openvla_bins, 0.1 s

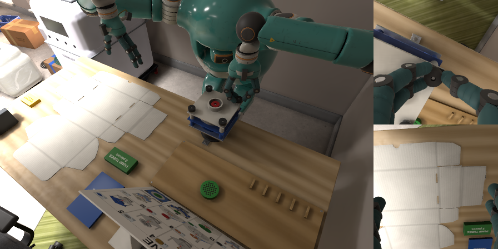R -231 -246 812, 7 64 76, 83 39 -40, 126, tips 0 -75 146, 12 74 147, -12 74 147. L 174 -89 736, 7 64 77, 98 10 -17, 12, tips 0 15 144, 12 -13 145, -12 -17 146. Base. Camera 1406, -7 -64 -77

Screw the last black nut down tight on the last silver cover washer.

128 128 128 128 128 128 255 128 128 128 128 128 128 128 128 128 128 128 128 130 154 159 0 128 128 128 128 128 128 128 128 128 128 128 128
